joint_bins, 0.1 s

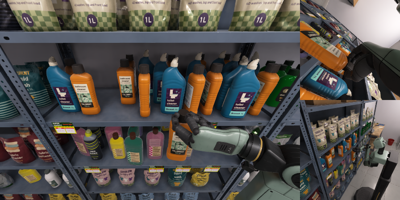R joints 60 38 135 117 -92 -97, 434 -119 1251, 94 34 3, -34 94 0, 37, tips 20 28 148, 31 84 150, 9 84 150, -13 52 68. Torso joints 509. Base. Head 0 31. Camera 121 0 1512, 85 0 -52, 0 -100 0

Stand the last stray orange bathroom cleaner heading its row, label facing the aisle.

120 135 132 125 134 138 49 128 128 128 128 128 128 128 128 128 128 128 128 128 128 128 128 128 128
